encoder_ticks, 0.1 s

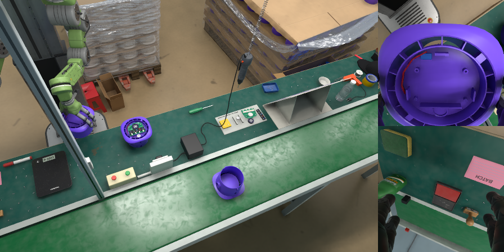R joints 45 -31 70 73 156 104 -5, 424 -495 211, 40 -20 -89, -25 91 -32, 126, tips 18 -74 147, 18 74 147, -18 74 147, -18 -74 147. L joints -20 -41 71 88 74 -163 -32, 356 98 213, -1 0 -100, 57 82 0, 126, tips 18 83 140, 18 -84 139, -18 -84 139, -18 84 139. Torso joints 764. Base. Camera 1250 238 1400, -48 26 -84, 38 92 8
2564,1693,2839,2884,3820,3231,1988,126,18,-74,147,18,74,147,-18,74,147,-18,-74,147,1826,1584,2855,3044,2885,192,1685,126,18,83,140,18,-84,139,-18,-84,139,-18,84,139,764,0,0,2048

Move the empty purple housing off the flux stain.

2562,1690,2840,2887,3818,3231,1990,126,18,-74,147,18,74,147,-18,74,147,-18,-74,147,1829,1582,2856,3045,2887,191,1683,126,18,46,149,18,-26,148,-18,-25,148,-18,23,147,764,-1,33,2048
